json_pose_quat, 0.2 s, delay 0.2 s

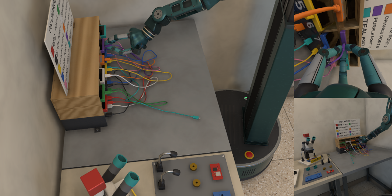R 597 104 149, 98 17 -14, 21 -59 77, 1, tips 0 -9 153, 13 7 155, -3 2 150. Base. Camera 245 1081 1058, 13 -61 -78, -99 -14 -6
{"arm": {"position": [0.597, 0.104, 0.149], "rotation": [0.234, 0.650, 0.385, 0.612], "gripper": 0.001, "thumb": [0.000, -0.009, 0.153], "index": [0.013, 0.007, 0.155], "middle": [-0.003, 0.002, 0.150]}, "base": [0.000, 0.000, 0.000]}

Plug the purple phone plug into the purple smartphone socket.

{"arm": {"position": [0.597, 0.105, 0.149], "gripper": 0.009, "thumb": [0.000, -0.014, 0.152], "index": [0.016, 0.009, 0.155], "middle": [-0.007, 0.004, 0.150]}}
